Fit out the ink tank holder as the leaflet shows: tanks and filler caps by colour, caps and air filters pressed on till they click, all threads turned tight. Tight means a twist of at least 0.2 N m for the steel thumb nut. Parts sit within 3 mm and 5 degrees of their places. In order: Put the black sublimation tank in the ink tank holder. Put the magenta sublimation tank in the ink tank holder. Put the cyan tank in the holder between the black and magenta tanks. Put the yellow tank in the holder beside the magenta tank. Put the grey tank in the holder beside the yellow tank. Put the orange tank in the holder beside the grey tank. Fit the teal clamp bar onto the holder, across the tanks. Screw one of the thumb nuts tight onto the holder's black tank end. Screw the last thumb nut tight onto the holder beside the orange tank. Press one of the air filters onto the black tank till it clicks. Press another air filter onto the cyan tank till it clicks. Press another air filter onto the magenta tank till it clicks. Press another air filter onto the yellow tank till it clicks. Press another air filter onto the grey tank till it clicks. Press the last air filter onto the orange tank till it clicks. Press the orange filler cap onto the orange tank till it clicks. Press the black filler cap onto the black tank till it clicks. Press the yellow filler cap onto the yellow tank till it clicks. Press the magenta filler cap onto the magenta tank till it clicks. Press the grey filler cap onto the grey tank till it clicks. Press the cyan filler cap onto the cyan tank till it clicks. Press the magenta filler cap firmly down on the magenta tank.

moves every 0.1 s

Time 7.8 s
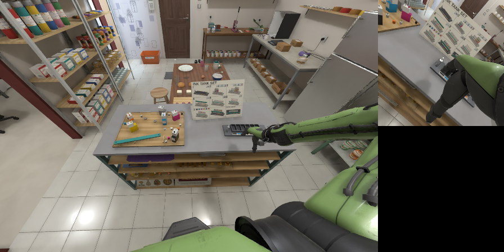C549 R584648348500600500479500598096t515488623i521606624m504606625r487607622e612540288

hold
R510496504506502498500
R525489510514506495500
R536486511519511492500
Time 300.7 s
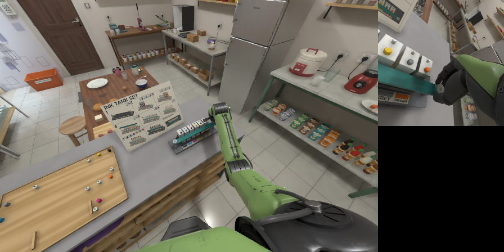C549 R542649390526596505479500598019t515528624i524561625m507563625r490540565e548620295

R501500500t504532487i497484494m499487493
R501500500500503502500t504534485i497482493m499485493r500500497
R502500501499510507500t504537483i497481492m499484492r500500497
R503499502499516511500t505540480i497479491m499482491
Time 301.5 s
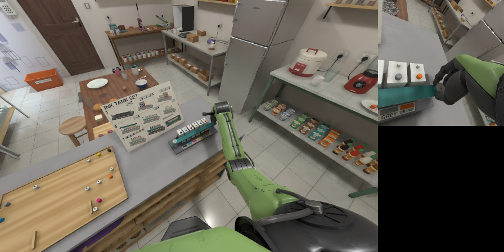C549 R542649390507600500508500600012t512531624i529556625m505561624r490540559e550619296

R502500501502519512500
R503500501503519513500t512539480i494481491r500501499
R505501500504519513500
R505501499505518513500t517540480r500501499
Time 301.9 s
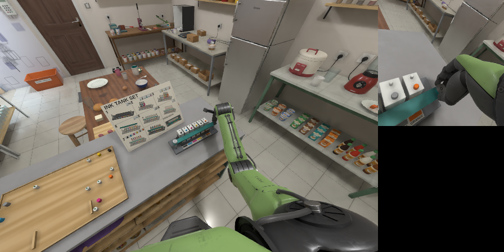C549 R542648390487599506538500593013t505532623i524557625m505562623r490542557e552620294

R505502498506518513500t520540479r499501499
R505502498506516512500
R505502498t526542478i495478490m500478491
Rt526542478i495475488
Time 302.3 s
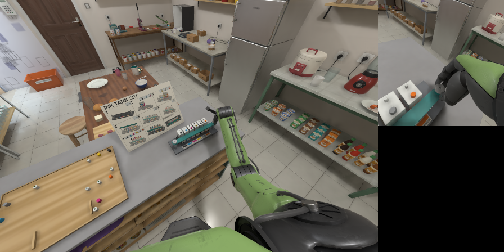C549 R543648390475596516555500584010t504534622i524559626m505559623r489543556e553622291

R499502500501501501500i495473487m501483493
R497501502i492470485m502493498
hold
Rt519537481i494474488
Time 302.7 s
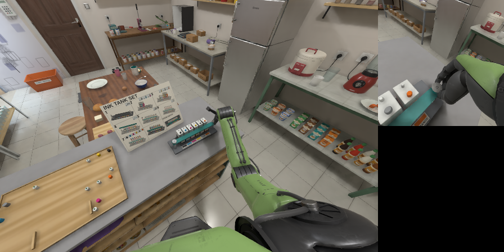C549 R543649389475596516555501583007t508535623i524562627m506552621r489543556e553622291

Rt511518494i497486495m500497499
Rt501500500i500501500m501500500
Rt501498500i499503500m501502500
Rt501498500i500503500m501503501
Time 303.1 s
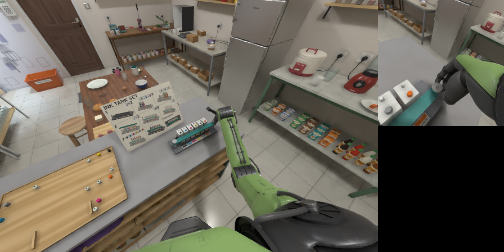C549 R543649389475596516555501583010t507533623i526564627m506552620r489543556e554622291

Rt501497500i499504500m501505501
Rt503491500i499508499m501515503r500499503
Rt506489501i499506499m501520505r501498506
Rt508490502i499503499m501524507r501498508
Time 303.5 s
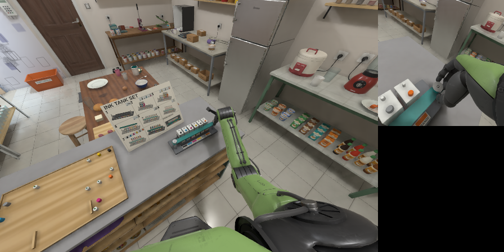C549 R543649389475596516556501583023t510526623i525571626m506557619r490542559e554623290

R497499504t508493501m501525507
Rt504499501i499499500m501526507r500499504
R498500505498492494500t504501501m502528508
R498501505495482486500t503503501r500500502
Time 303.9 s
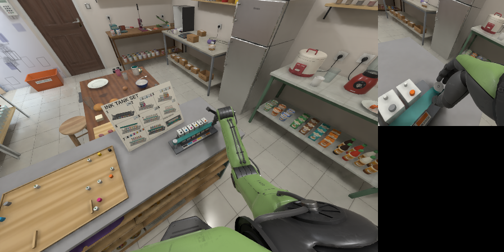C548 R543648390477596514552500585041t516520625i524571626m506581627r490540565e554622291

R497502502492475481500t500504500m500493500
R496503501492473481500m499485498
R496503501494472481500t496505499m499486497
R497503500497472481500
